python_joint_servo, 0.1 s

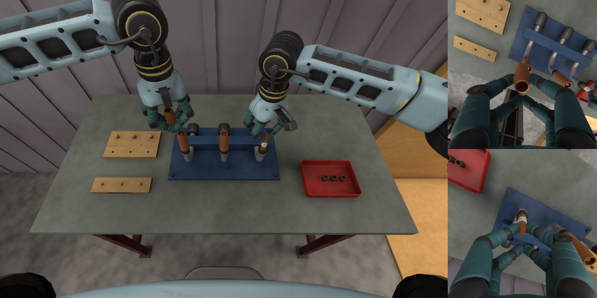R joints 81 33 -85 98 -97 91 128, 474 -101 181, 0 0 -100, -43 90 0, 5, tips 18 -10 130, 19 11 130, -19 6 128, -19 -4 128. L joints 97 40 -89 108 -83 93 1, 438 116 264, 0 0 -100, 38 -92 0, 16, tips 19 15 131, 19 -17 130, -19 -5 127, -19 5 127. Torso joints 796. Base. Head 0 57. Camera 125 0 633, 55 0 -84, 0 -100 0
right.servo_j([1.413, 0.581, -1.476, 1.706, -1.700, 1.591, 2.242])
right.gripper.move(0.005)
right.move_thumb(0.018, -0.010, 0.130)
right.move_index(0.019, 0.011, 0.130)
right.move_middle(-0.019, 0.006, 0.128)
right.move_ring(-0.019, -0.004, 0.128)
left.servo_j([1.698, 0.692, -1.556, 1.883, -1.448, 1.628, 0.018])
left.gripper.move(0.016)
left.move_thumb(0.019, 0.015, 0.131)
left.move_index(0.019, -0.017, 0.130)
left.move_middle(-0.019, -0.005, 0.127)
left.move_ring(-0.019, 0.005, 0.127)
torso.move(0.796)
base.move(0.000, 0.000, 0.000)
head.move(0.003, 0.990)

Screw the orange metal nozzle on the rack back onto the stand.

right.servo_j([1.411, 0.585, -1.468, 1.703, -1.705, 1.605, 2.435])
right.gripper.move(0.000)
right.move_thumb(0.019, 0.019, 0.112)
right.move_index(0.019, -0.031, 0.095)
right.move_middle(-0.019, -0.029, 0.099)
right.move_ring(-0.019, 0.030, 0.099)
left.servo_j([1.698, 0.692, -1.556, 1.884, -1.448, 1.628, 0.019])
left.gripper.move(0.001)
left.move_thumb(0.019, -0.014, 0.115)
left.move_index(0.018, 0.029, 0.094)
left.move_middle(-0.019, 0.026, 0.102)
left.move_ring(-0.019, -0.026, 0.102)
